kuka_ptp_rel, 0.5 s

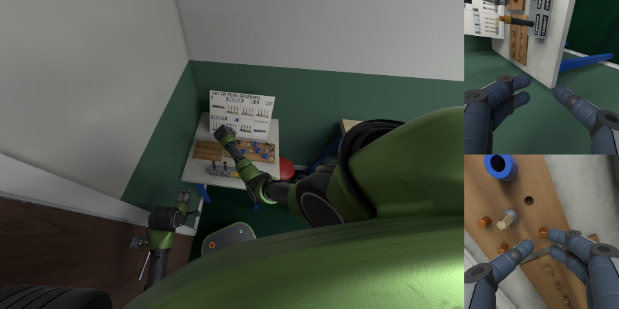R joints -6 17 73 -35 -69 -117, 612 -223 66, 0 0 -100, -65 76 0, 16, tips 0 -17 146, 12 16 147, -12 16 147. L joints -25 -31 137 0 -98 -1, 350 93 193, 67 -33 -66, -60 29 -75, 26, tips 0 22 145, 12 -21 147, -12 -21 147. Torso joints 785. Base. Head -22 60. Camera 95 -25 924, 46 -19 -87, -38 -92 0

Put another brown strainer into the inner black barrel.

R: PTP_REL {A1 0.08, A2 0.61, A3 -4.34, A4 -0.88, A5 3.09, A6 2.25}
R: GRIP(15.9)
L: PTP_REL {A1 0.04, A2 0.06, A3 -0.04, A4 0.01, A5 -0.04, A6 -0.04}
L: GRIP(26.0)
